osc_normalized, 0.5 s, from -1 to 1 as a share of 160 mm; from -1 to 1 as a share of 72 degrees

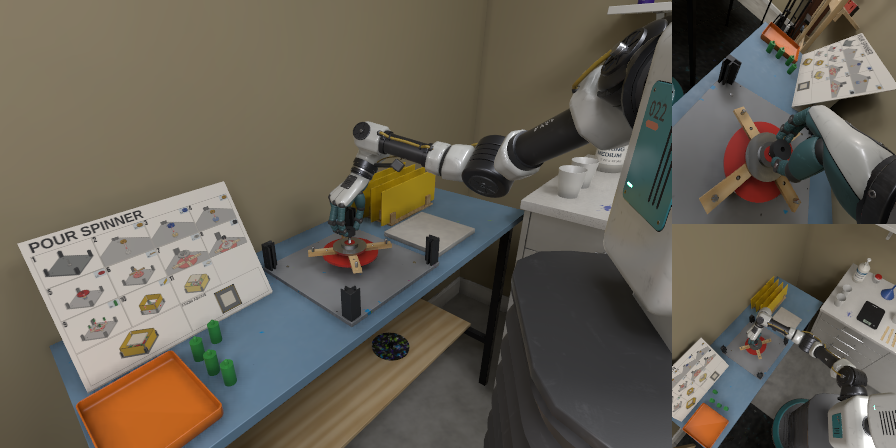R 466 -510 123, 0 1 -100, 60 80 1, 28, tips 15 25 124, 23 67 126, 7 69 125, -10 43 56, -22 41 51. Base. Camera 229 357 573, 27 -86 -44, -96 -28 -5

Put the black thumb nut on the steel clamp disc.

[0.001, 0.006, -0.057, 0.015, 0.005, 0.000, 0.73, 0.000, 0.000, 0.000, 0.000, 0.000, 0.000, -0.004, -0.002, -0.007, 0.000, 0.000, 0.000, 0.000, 0.000, 0.000, 0.000, 0.000, 0.000]
